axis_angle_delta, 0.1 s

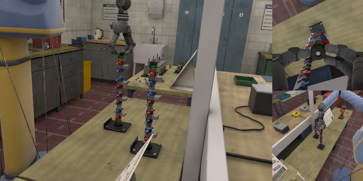R 588 -310 424, -1 0 -100, 68 73 -1, 30, tips 0 -27 159, 15 25 160, -15 26 160. Base. Camera 650 -1614 602, 2 96 -28, 100 -1 6

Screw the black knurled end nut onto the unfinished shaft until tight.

position: 0.1 0.0 0.1; rotation: 0.01 0.00 1.00 23.7; gripper: 3.0; thumb: 0.0 0.0 0.0; index: 0.0 0.0 0.0; middle: 0.0 0.0 0.0
base: 0.0 0.0 0.0
